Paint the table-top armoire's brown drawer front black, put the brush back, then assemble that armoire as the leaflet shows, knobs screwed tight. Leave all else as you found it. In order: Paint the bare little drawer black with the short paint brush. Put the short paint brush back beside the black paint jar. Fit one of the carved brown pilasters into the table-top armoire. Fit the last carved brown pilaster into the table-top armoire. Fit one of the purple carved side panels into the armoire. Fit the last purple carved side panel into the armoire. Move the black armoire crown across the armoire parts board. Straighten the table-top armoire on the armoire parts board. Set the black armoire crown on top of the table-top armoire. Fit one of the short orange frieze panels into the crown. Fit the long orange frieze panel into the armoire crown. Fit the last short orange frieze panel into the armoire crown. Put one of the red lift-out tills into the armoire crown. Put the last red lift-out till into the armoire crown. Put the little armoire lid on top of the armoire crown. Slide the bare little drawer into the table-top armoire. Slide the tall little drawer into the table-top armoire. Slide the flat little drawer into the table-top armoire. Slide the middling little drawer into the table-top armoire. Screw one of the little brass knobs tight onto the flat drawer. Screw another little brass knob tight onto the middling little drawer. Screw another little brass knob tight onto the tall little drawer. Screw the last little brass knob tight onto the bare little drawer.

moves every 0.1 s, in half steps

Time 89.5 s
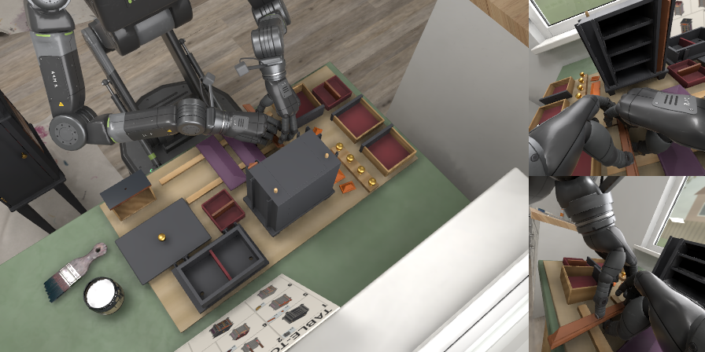C565 R505770411549583525587457475033t517514624i515579626m507544574r490540566l479539559e383756403 L507767411474595480430496572078t515500624i524406625m507407625r491460566l479461559e507764505

R481488486t499500500 L507470508506500492500
R481470486 L508470509507500490500
R482454487t499501500 L507474508506500492500
R486450489t499501500 L504484505504500495500
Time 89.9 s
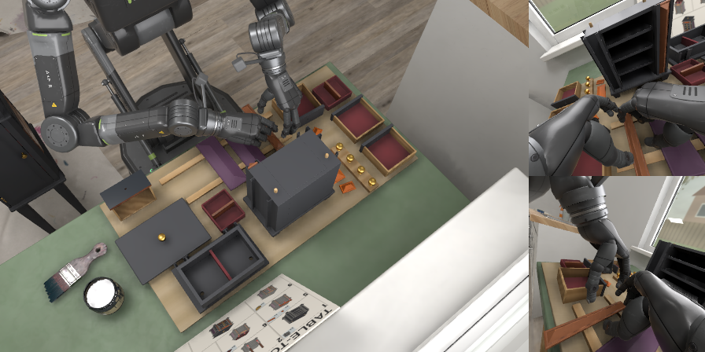C565 R501765408549583525586456475033t516513624i515579626m507544574r490540566l479539559e380754400 L508762413480597484430497571078t515500624i524406625m507407625r491460566l479461559e510761501

R488456493
R492474497
hold
hold
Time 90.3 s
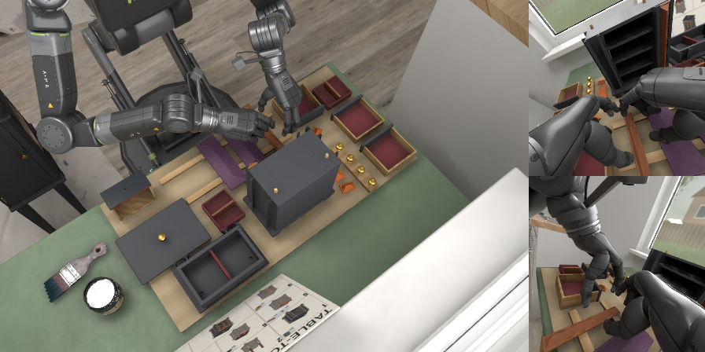C565 R499759407549583525586456475032t515514624i515579626m507544574r490540566l479539559e379752398 L508761413480597485430497571078t515500624i524406625m507407625r491460566l479461559e510761501

R499498502
hold
hold
R500478490492496501500t500505500i500495500 Lt500494500i500505500m500506500
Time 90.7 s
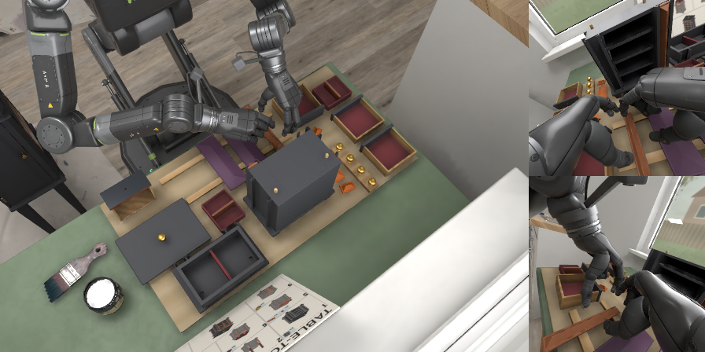C565 R499759407549583525586456475032t515514624i515579626m507544574r490540566l479539559e379752398 L509761413480597485430497571078t515500624i524406625m507407625r491460566l479461559e510761501

R500458477482490504500 Lt500489500i500511500m500511500
R501436468469484504500t500505500i500494500 Lt500488500i500511500m500512500
R504422465460478507500t500504500i500496500 L499498502500502500500t500489500i500511500m500512500
R507404465453474509500t499500500i500498500 L496498502501512498500t500489500i500512500m500512500
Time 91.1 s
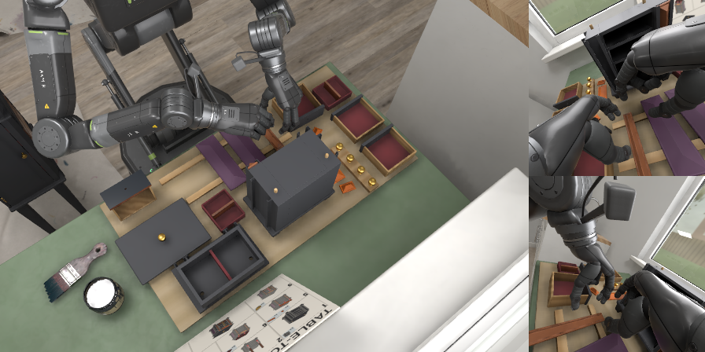C565 R500748401544589513590456493024t515519624i515573626m507544574r490540566l479539559e383742388 L508761413480597485430497572054t515488624i524418626m507419625r491460566l479461559e510761501

R509396464452474511500t500505500i500494499m500500499r500500499 L493500502501524496500t500490500i500512500m500511500e520492513
R511392463452474511500t500501500i500499500m500500501r500501500 L490500503498540493500t500492500i500506500m500505500
R509392464452474511500t500503499i500497499m500500501 L490500503496554492500t500498500i500504500m500503500
R508392466453472509500t500501500i500502500 L490498503497560490500t500497500
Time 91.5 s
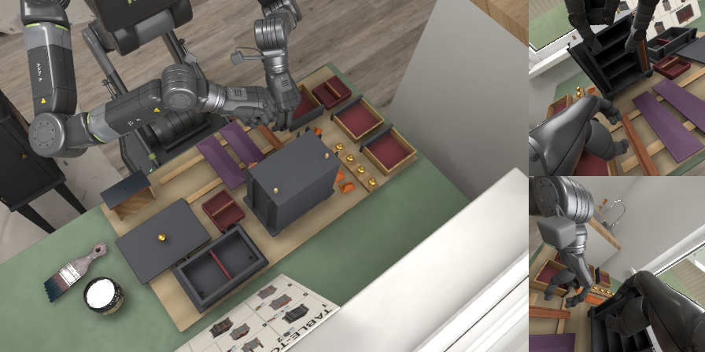C565 R501727391537592488591467524020t515522624i515570625m507544574r490540566l479539559e392722378 L507761413481598489452500588034t515478624i524429626m507429625r491460566l479461559e515759504

R507396468453472509500 L490498503497562490500t500498499i499504499m500503499r499499500l500499500
R505400466453472512500 L490496503497562490500t500499500i500501500m500501500
R504402465453472512500 L490496503497564490500t500499500
R503410470460476510500 L490498503497562490500r500500501
